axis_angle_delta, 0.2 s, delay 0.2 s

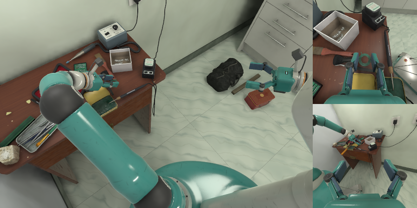R 479 -74 250, 23 94 -26, 94 -28 -19, 96. L 512 439 46, 55 -52 -65, -69 -72 0, 34. Camera 11 202 802, 48 3 -88, 13 -99 4

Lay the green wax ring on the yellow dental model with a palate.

right position: 1.5 4.4 -1.2; rotation: 0.10 0.93 0.36 17.0
left position: -0.3 0.1 3.7; rotation: -0.59 -0.79 0.16 15.2; gripper: 2.5
